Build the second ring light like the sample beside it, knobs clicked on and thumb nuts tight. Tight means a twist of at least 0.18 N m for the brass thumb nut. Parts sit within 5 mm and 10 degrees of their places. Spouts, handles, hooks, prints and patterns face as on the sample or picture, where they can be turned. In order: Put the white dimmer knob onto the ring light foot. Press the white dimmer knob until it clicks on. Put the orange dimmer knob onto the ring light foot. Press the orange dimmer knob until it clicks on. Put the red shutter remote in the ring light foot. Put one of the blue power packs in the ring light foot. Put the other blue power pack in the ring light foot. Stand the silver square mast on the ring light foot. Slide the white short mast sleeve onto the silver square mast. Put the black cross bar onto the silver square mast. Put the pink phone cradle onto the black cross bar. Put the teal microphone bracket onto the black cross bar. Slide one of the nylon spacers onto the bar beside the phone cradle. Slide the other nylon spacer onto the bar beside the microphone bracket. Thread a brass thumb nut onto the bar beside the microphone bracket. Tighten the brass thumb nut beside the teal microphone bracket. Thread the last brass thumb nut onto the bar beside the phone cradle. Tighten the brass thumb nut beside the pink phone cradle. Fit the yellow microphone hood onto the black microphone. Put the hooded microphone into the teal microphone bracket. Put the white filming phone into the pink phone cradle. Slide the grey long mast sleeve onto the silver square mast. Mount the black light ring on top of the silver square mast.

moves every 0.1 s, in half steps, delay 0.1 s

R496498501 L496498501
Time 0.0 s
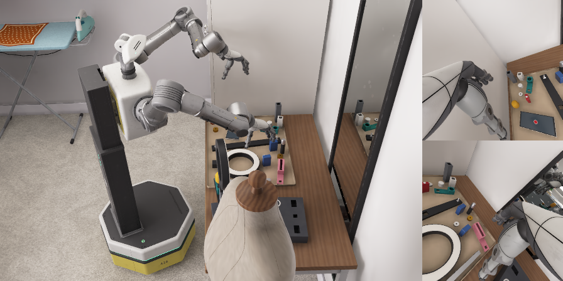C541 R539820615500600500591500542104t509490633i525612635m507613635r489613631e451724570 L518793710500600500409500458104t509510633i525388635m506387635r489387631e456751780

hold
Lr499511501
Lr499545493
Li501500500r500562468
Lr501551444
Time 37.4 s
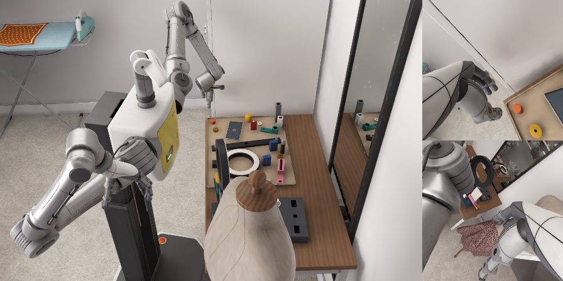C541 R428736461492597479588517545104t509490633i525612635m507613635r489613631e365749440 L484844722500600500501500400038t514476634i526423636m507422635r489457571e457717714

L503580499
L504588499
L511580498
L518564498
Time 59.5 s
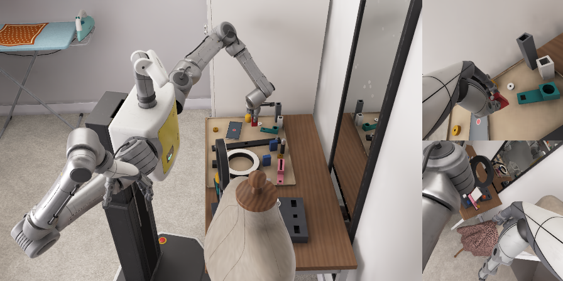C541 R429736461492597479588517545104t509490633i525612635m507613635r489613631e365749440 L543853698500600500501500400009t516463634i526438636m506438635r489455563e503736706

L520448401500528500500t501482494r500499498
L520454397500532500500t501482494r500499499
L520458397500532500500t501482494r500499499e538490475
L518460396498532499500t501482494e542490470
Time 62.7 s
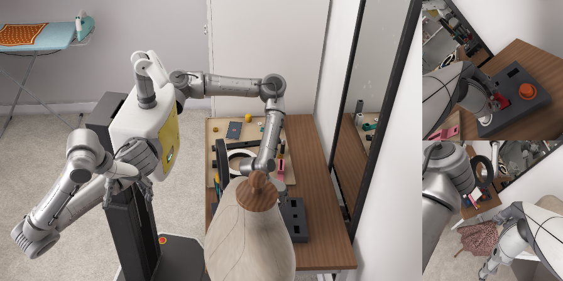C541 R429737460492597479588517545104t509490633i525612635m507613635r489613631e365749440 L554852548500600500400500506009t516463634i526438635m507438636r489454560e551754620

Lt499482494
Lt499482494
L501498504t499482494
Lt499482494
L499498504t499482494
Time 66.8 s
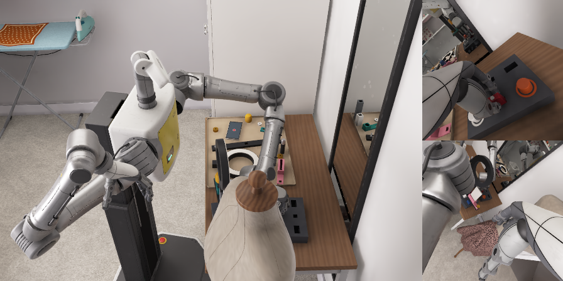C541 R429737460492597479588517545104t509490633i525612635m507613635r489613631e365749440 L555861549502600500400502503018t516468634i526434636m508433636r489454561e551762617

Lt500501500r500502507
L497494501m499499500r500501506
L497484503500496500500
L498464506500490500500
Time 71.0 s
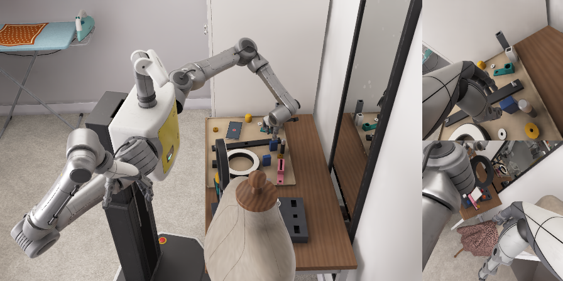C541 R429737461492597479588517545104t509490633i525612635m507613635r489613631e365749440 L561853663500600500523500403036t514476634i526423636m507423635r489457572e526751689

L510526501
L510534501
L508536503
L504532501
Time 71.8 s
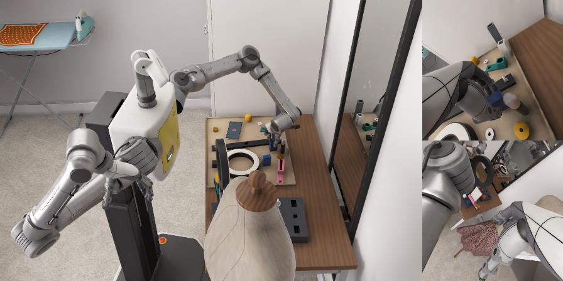C541 R429737461492597479588517545104t509490633i525612635m507613635r489613631e365749440 L564865664500600500523500403036t514476634i526423636m507423635r489457572e529758686

hold
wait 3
L496498499
hold
hold
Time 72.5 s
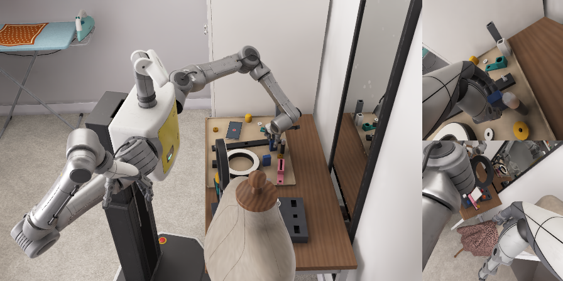C541 R429737461492597479588517545104t509490633i525612635m507613635r489613631e365749440 L564865663500600500523500403036t514476634i526423636m507423635r489457572e529758686

hold
Lt501496500i500504500m500503500
Lt501495500i500506500m500505500
Lt501495500i500506500
Lt501496500i500506500m500505500
Lt501497500i500506500m500505500
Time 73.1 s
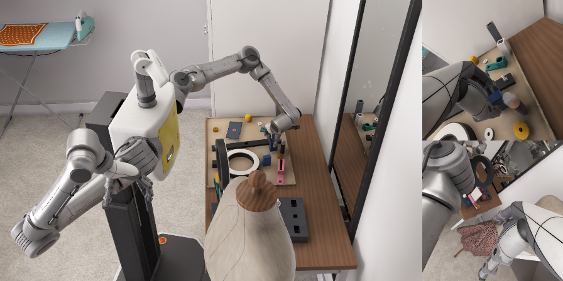C541 R429737461492597479588517545104t509490633i525612635m507613635r489613631e365749440 L564865663500600500523500403026t515470634i526429636m507428635r489457572e529758686

Lt501497500i500506500m500505500
Lt501497500i500507499m500505500
Lt500501500i500501499m500505500
Lt500499500i499503500m500501500
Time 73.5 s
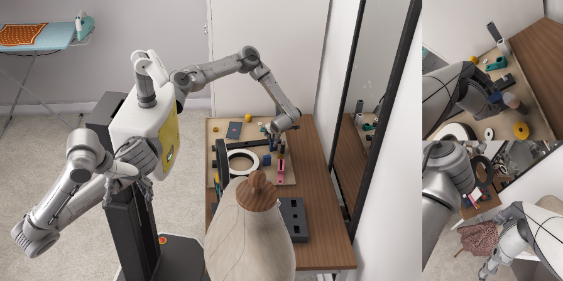C541 R429737461492597479588517545104t509490633i525612635m507613635r489613631e365749440 L564865664500600500523500403018t515469634i526435636m507434636r489457572e528758686

Lt501490498i499505499m500502499r500500498
Lt502483495i499509497m500504497r500500497
Lt502480494i498510496m500508496r500500497
L498494499t502481494r500500497
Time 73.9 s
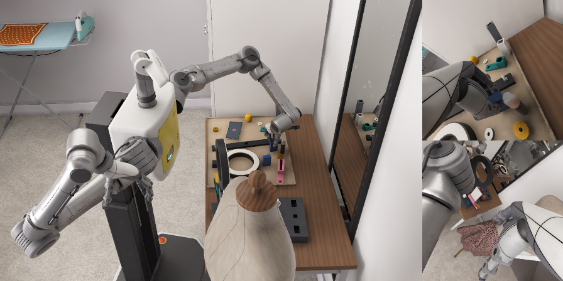C541 R429737461492597479588517545104t509490633i525612635m507613635r489613631e365749440 L564865663500600500523500403016t516467634i526436636m507434635r489457569e529758686

L498482499t502481494i498511496r500500497
L495466496498504499500t502481494r500500497
L489450490498510499500t502481494r500499497
L475438476500518500500t502481495m499509497r500499497
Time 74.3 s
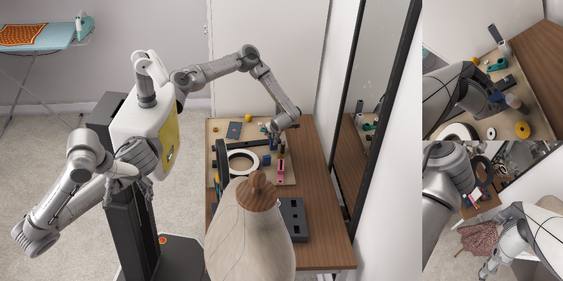C541 R429737461492597479588517545104t509490633i525612635m507613635r489613631e365749440 L563860663500600499521499402016t516467634i526436636m507434635r489457565e527754688

L458432457502528501500t502481495r500499497
L447434441500534500500t502481494r500499497
L444440436500538500500t502481494
L447450433500540500500t502481494r500499499
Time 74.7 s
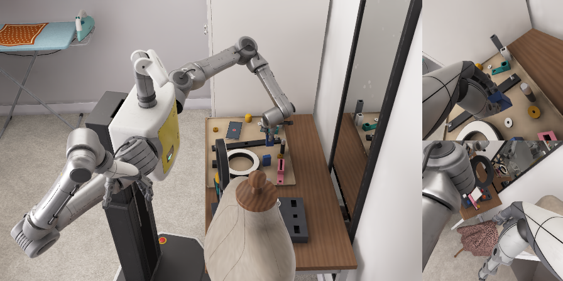C541 R429737461492597479588517545104t509490633i525612635m507613635r489613631e365749440 L554847653501600500501500400016t516467634i526436636m507434635r489455561e526746689

L455458429500540500500t502481494r500498499
L465464424499538502500t502481494e529484466
L474468423499538502500t502481494
L482472424501540503500t502481494
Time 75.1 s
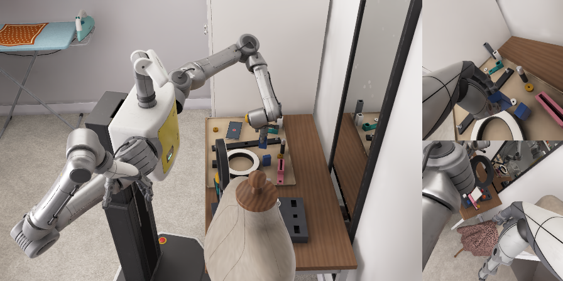C541 R429737461492597479588517545104t509490633i525612635m507613635r489613631e365749440 L546838638501600500472500404016t516467634i526436636m507434635r489453560e531743683

L489478422500540500500t502481494
L494480421500538500500t502481494
L498484423500538500500t502481494
L502484422500540500500t502481494
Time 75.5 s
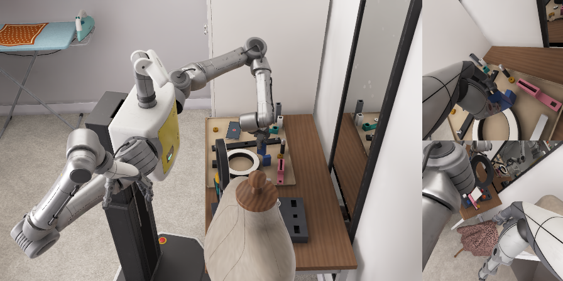C541 R429737460492597479588517545104t509490633i525612635m507613635r489613631e365749440 L544834621500600500446500416016t516467634i526436636m507434635r489453560e539743671

L506486424500540500500t502481494
L508488422498540499500t502481494i498510497
L510492423498540499500t502481494
L514496424498538499500t502481494
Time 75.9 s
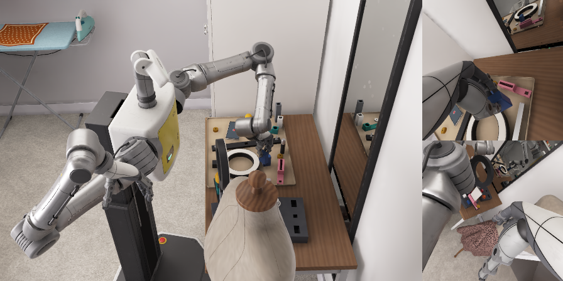C541 R429737460492597479588517545104t509490633i525612635m507613635r489613631e365749440 L546831604500600500424501436016t516467634i526436636m507434635r489453560e544742659

L520498424498538499500t502481494
L527502423500540500500t502481494
L533508425500540500500t502481494
L542516428498540499500t502481494
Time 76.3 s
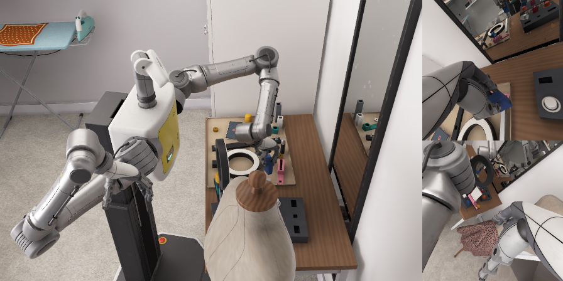C541 R429737460492597479588517545104t509490633i525612635m507613635r489613631e365749440 L551832588500600501408501460016t516467634i526436636m507434635r489453560e548742649

L554522432498538499500t502481494e508502471
L563532437498538499500t502481494e507510475
L571544444498538499500t502481494e506518477
L570552453498536499500t502481494e505526479
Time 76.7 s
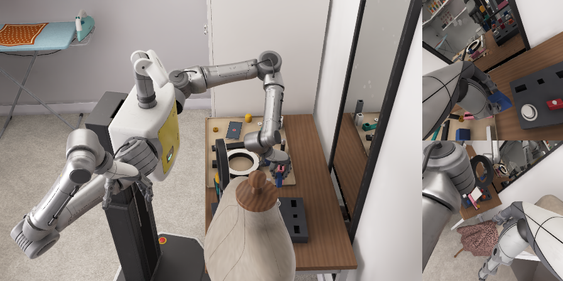C541 R429737460492597479588517545104t509490633i525612635m507613635r489613631e365749440 L563838573500600501401500487016t516467634i526436636m507434635r489453560e550744642

L560554462496528499500t502481494
L542548477496518499500t502481494
L522538491t502481494
L507522498498502499500t502481494
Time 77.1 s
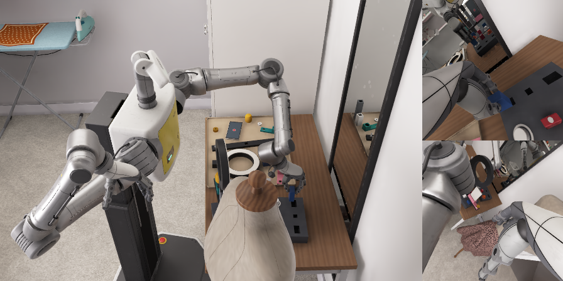C541 R429737460492597479588517545104t509490633i525612635m507613635r489613631e365749440 L574849565500600501400500505016t516467634i526436636m507434635r489453560e550750638

L501508503t502481494
Lt502481494m499509496
Lt502481494
Lt502481494
